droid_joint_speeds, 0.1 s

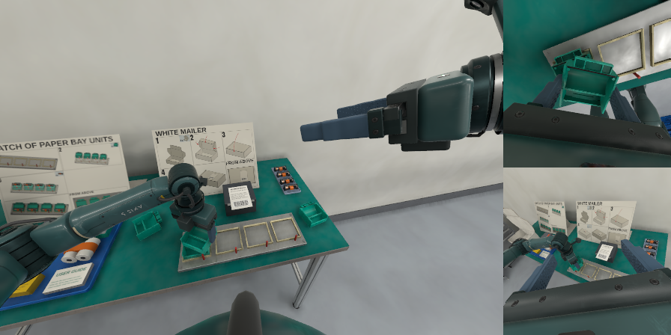R joints 71 55 -18 142 -92 81 40, 349 -125 456, 64 65 -42, 70 -71 -5, 110. L joints 58 38 -67 111 -113 102 44, 409 143 92, 0 1 -100, -38 -93 -1, 75. Torso joints 402. Base. Camera 117 -3 546, 81 -2 -59, -3 -100 0

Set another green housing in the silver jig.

[0.02, -0.01, -0.01, -0.01, 0.00, 0.01, 0.00, 0.00, 0.35, -0.68, -0.38, -0.50, 0.01, -0.09, 0.95, 0.45, -0.004, 0.000, 0.000, 0.00]
